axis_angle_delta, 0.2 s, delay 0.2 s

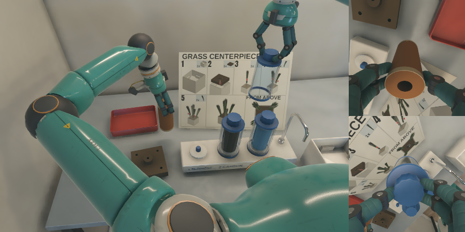R 494 -122 348, -1 0 -100, -81 -58 1, 32, tips 0 -24 145, 12 26 146, -12 24 146. L 513 206 180, 4 -21 -98, 98 22 -1, 40, tips 0 28 145, 12 -28 146, -12 -29 146. Base. Camera -93 254 710, 72 -10 -69, -17 -99 -4

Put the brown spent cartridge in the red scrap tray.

right position: 0.0 0.0 0.0; gripper: 1.7; thumb: 0.0 2.9 -1.3; index: 0.0 -2.7 -1.0; middle: 0.0 -2.3 -0.9
left position: 5.5 4.6 -0.8; rotation: 0.03 0.00 1.00 16.6; gripper: 2.5; thumb: 0.0 -3.0 -1.2; index: 0.0 2.5 -0.8; middle: 0.0 2.6 -0.8
base: 0.0 0.0 0.0
